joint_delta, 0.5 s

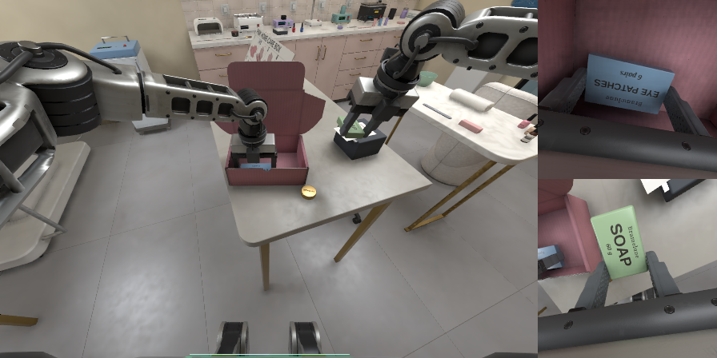R joints 106 50 -101 100 -86 76 -131, 504 -209 173, 24 11 -96, 4 -99 -10, 46. L joints 95 12 -114 75 -82 67 -118, 512 41 29, 7 0 -100, 2 -100 0, 94. Torso joints 414. Base. Head 0 49. Camera 118 0 434, 66 0 -75, 0 -100 0

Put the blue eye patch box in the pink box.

R500500500500500500500497 L490497496495492490502513 B500500500
